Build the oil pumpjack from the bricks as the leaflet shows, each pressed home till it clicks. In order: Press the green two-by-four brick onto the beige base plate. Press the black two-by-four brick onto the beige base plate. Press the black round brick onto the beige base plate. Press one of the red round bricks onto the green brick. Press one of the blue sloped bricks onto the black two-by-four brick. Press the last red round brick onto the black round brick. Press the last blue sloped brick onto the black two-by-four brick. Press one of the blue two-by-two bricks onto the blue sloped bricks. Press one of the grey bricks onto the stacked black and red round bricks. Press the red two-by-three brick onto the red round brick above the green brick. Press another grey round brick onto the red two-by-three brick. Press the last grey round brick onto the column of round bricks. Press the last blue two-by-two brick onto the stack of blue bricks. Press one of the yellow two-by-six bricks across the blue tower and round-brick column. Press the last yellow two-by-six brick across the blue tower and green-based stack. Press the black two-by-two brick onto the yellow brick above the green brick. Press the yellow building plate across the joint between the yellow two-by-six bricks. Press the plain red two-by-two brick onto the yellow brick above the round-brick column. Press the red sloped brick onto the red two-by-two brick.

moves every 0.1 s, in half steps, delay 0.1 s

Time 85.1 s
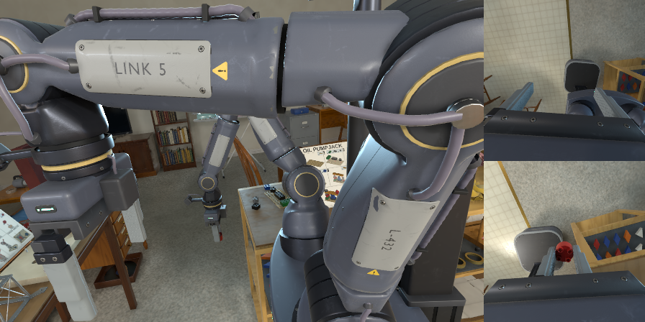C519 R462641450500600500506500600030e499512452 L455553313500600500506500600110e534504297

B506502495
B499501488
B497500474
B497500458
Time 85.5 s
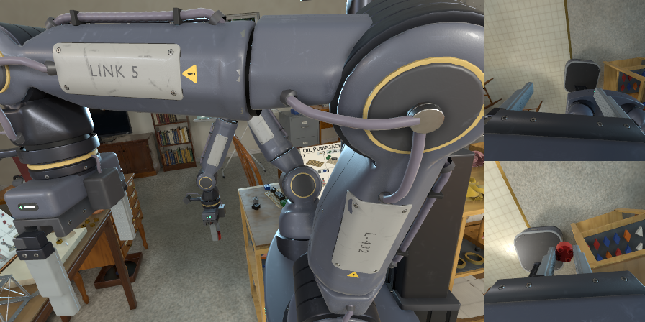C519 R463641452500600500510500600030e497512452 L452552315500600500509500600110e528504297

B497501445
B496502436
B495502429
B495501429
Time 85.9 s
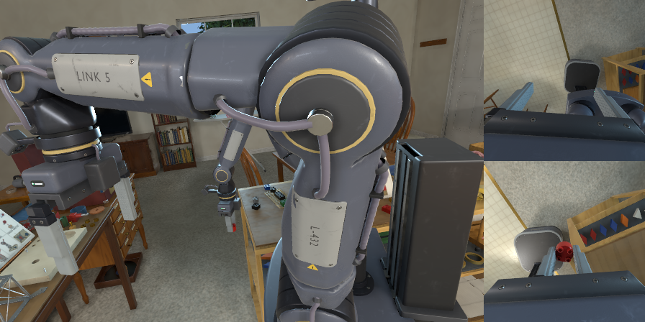C519 R478641465500600500526500597030e510512458 L444553331500600500526500597110e517504300

B495501431
B496501436
B497501448
B497501459
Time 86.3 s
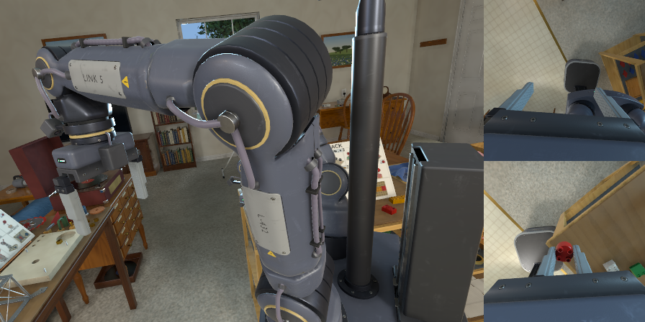C519 R499641475500600500544500590030e530512463 L440553351500600500544500590110e505504306

B498501476
B499499488
B497495487
B493489473
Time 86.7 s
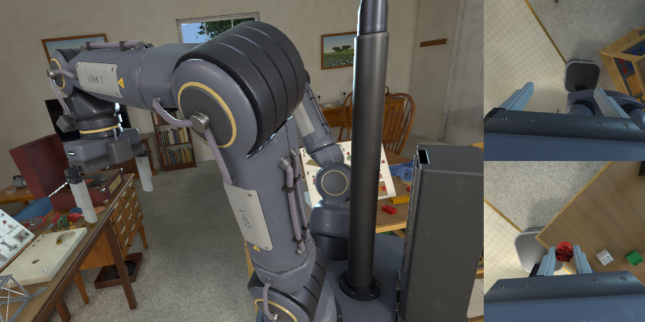C519 R506641478500600500550500586030e538512464 L439553358500600500550500587110e500504309

B489483457
B486477444
R505500502 B483475437
B482474432
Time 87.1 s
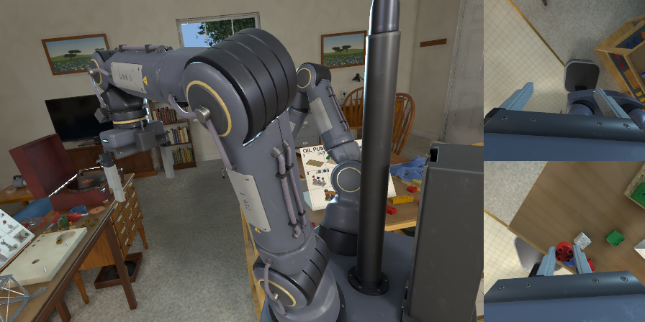C519 R529641487500600500562500579030e556512468 L446553377500600500561500579110e500504319

B483474433
B485477442
B488482454
B493489471
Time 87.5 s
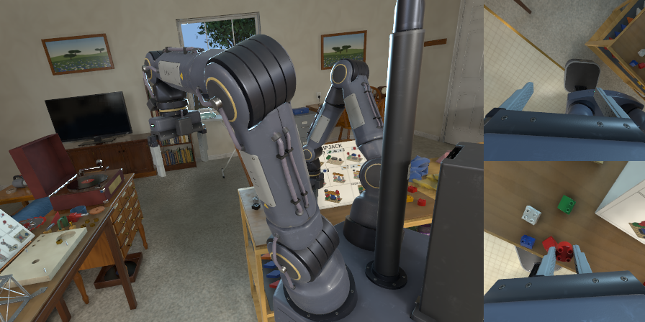C519 R563641494500600500575500566030e586512470 L461552402500600500575500566110e502504335

B497495486
hold
hold
hold
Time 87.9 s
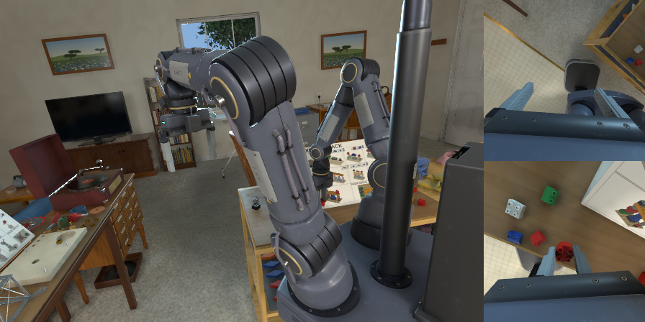C519 R569641494500600500577500563030e594512470 L463553406500600500577500563110e503504339

hold
E502500
E518499
E547497
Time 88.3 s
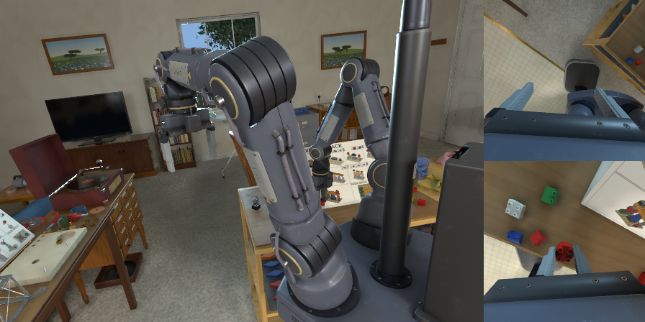C519 R569641494500600500577500563030e594512470 L463553406500600500577500563110e503504339

E581494
E606492
E615491
E604492
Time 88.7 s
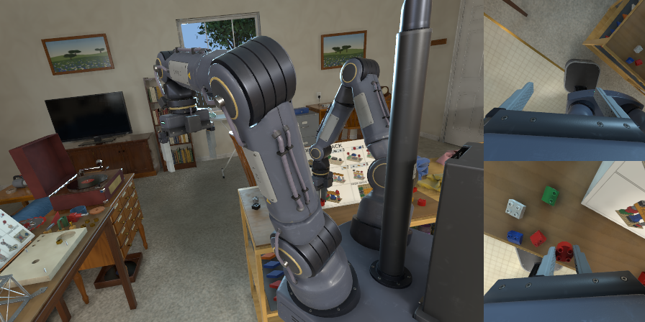C519 R569641494500600500577500563030e594512470 L463553406500600500577500563110e503504339

E576494
hold
hold
hold
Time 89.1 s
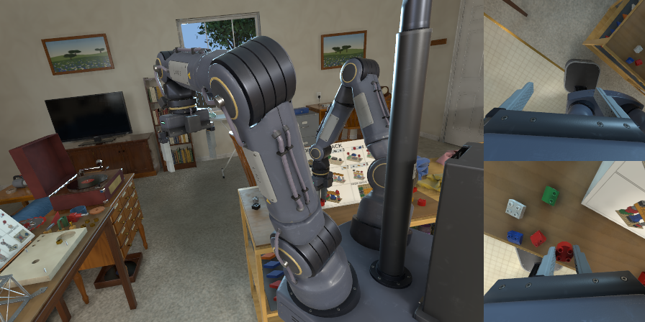C519 R569641494500600500577500563030e594512470 L463553406500600500577500563110e503504339

hold
hold
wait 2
R497488504
R490478513
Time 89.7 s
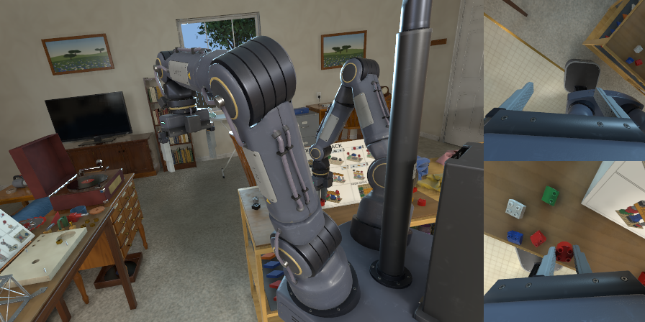C519 R569641495500600500577500563030e594512470 L463553406500600500577500563110e503504339

R476470533500502500500
R462470553
R448474569500504500500
R443482578500504500500
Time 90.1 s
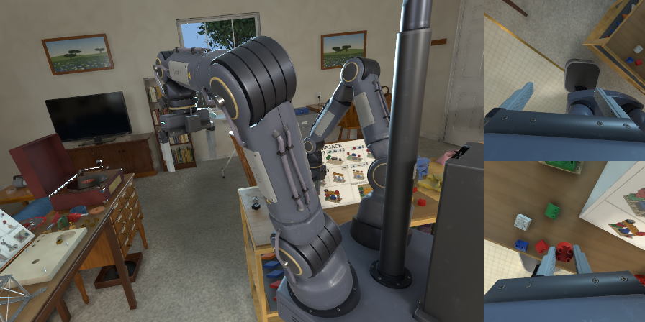C519 R562635503500600500578500562030e594512469 L463553406500600500577500563110e503504339

R443488578500504500500
R442496580502504502500
R444508580502506502500
R445522576
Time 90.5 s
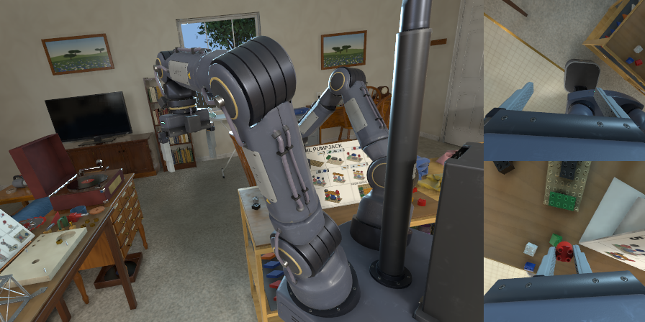C519 R550633520500600500580500560030e587518477 L463553406500600500577500563110e503504339

R452540567502504500500
R461552553
R474554536502502502500
R488548518
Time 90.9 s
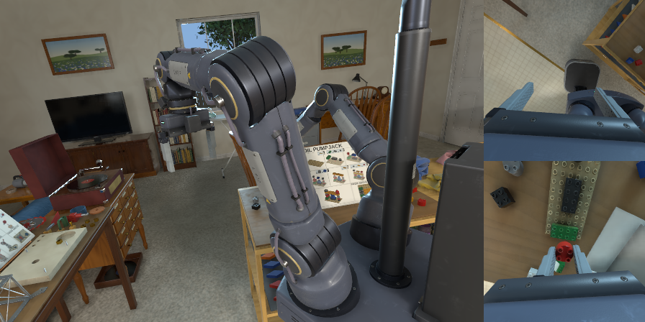C519 R540642534501600500582499558030e577531486 L463553406500600500577500563110e504504339

R497536506
R498520502500500500500
R500508500
hold
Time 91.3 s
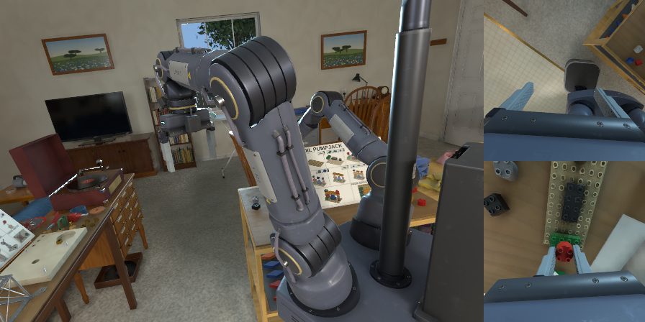C519 R539649536500600500582500557030e574537489 L463553406500600500577500563110e504504339

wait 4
R502498498
hold
hold
R502508500
R502518500
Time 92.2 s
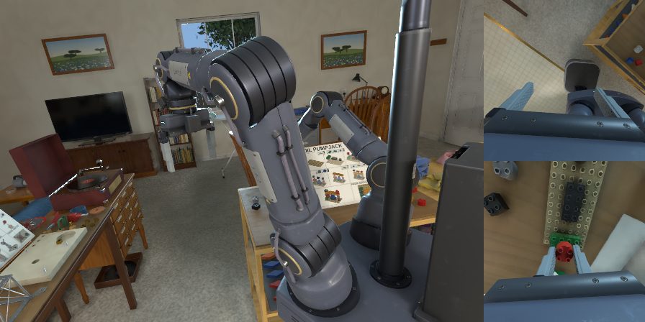C519 R539649535500600500582500557030e574537490 L463553406500600500577500563110e504504339

R502518500
R502514500
R502510500
R502508500
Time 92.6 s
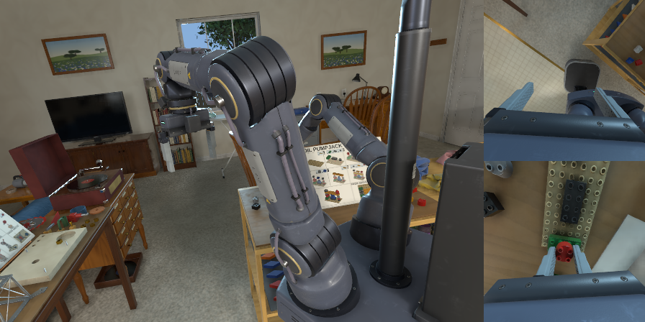C519 R539653536500600500582500557030e573539491 L463553406500600500577500563110e504504339

R500508498
R502512498
R502518498
R502522498
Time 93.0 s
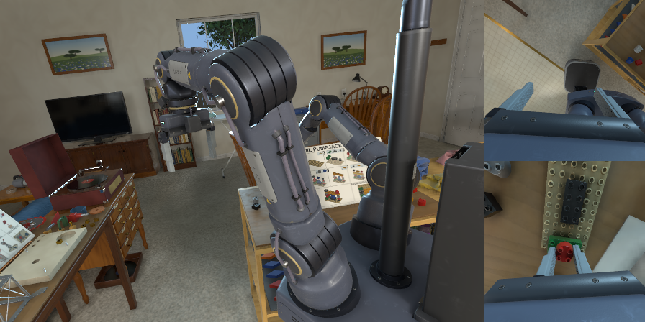C519 R539655536500600501582500557030e573540491 L463553405500600500577500563110e504504339

R502518498
hold
hold
R502510498500500500518
R502502498
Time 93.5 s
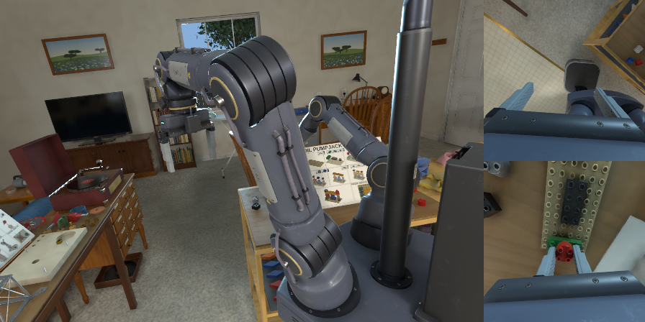C519 R539655536500600500582500557030e572541492 L463553405500600500577500563110e503504339

R502500498
R502498498
hold
hold
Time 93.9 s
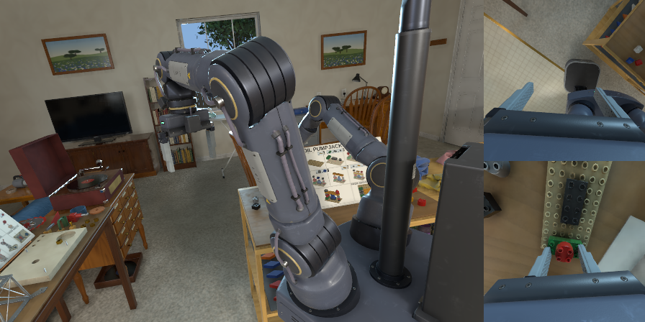C519 R539655536500600500582500557048e572541491 L463553406500600500577500563110e503504339

hold
R502498500
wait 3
R502486498
R501472494
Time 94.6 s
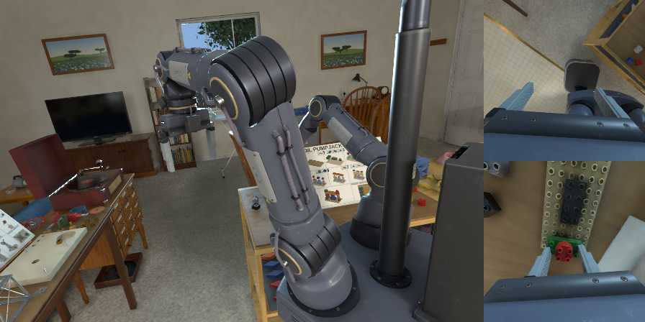C519 R539655536500600500582500557048e573541491 L463553406500600500577500563110e504504339

R503458475500504500500
R504458451500506500500
R505466427500512500500
R507482410500516500495
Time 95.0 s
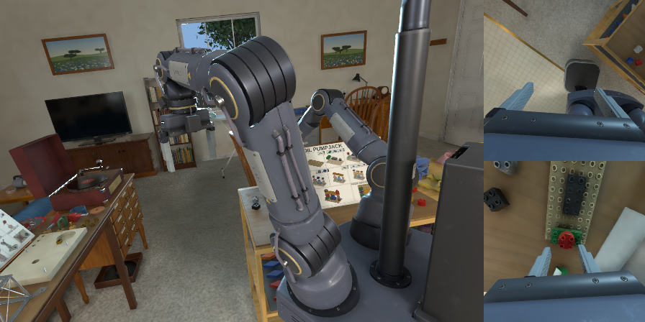C519 R540648531500600500583500555048e574533487 L463553406500600500577500563110e504504339

R506492404500518500500
R506498402498520500500
R506500404498520500500
R508502404500520500500
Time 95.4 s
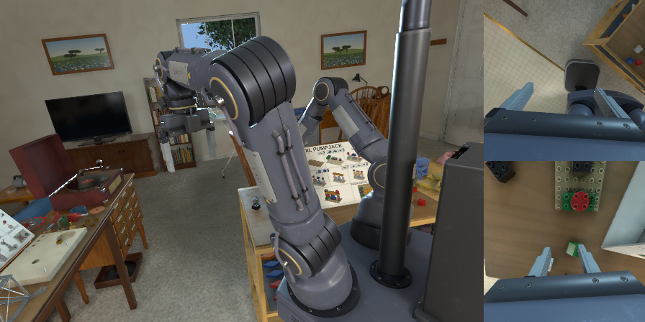C519 R541645511500600500590500544048e573524478 L463553406500600500577500563110e503504339

R506506402500520500500
R506508404500520500500
R506512408498518500500
R505516415498514500500
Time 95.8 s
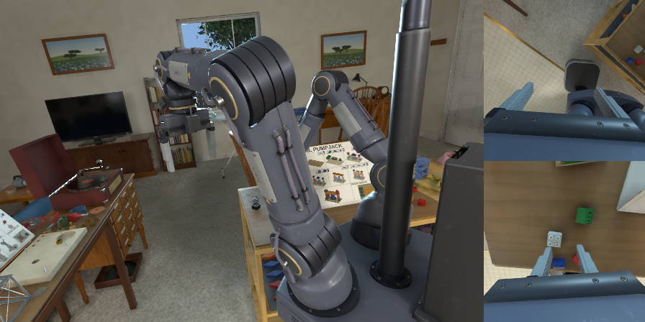C519 R542647491500600501595500530043e569518468 L463553406500600500577500563110e503504339

R506522435500508500500
R504524453500504500500
R503522473
R502516486
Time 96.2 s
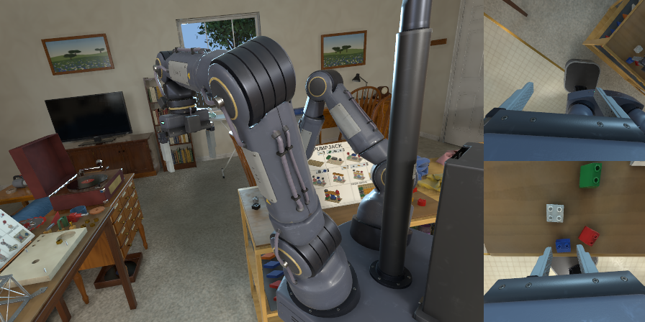C519 R543651477500600500597500523043e563518462 L463553405500600500577500563110e503504339

R501508494
R502502498
hold
hold
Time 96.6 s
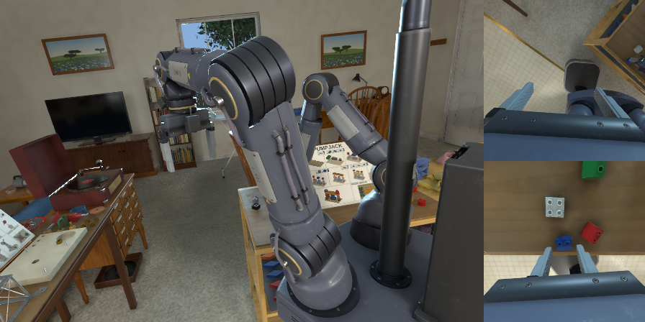C519 R543653475500600500597500523043e561520463 L463553406500600500577500563110e503504339

R500518500
R498536500
R500536500
R502526500500502500460
